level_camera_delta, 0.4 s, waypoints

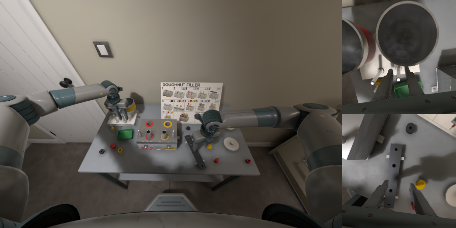R 172 636 296, 0 100 0, 95 0 32, 62. L -338 637 515, 0 100 0, 100 0 -1, 34. Base. Head 0 49. Camera 706, 0 75 66, 100 0 0

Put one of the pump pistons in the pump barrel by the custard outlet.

R500500500500500500500 L499501500500500500466 B500500500 E499500
